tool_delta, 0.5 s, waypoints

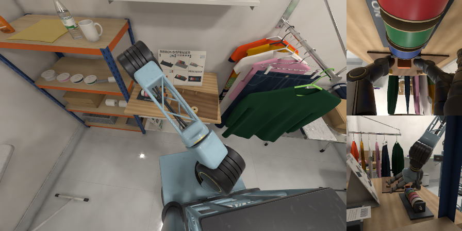R -85 782 722, 61 79 -10, 19 -2 98, 40, tips 0 -33 176, 30 112 167, 0 30 178, -30 116 164. Base. Camera 845, 0 84 54, 100 0 0

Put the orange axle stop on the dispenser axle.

R462501445500516500514t500493500i500512491m500507500r500509493 B500500500
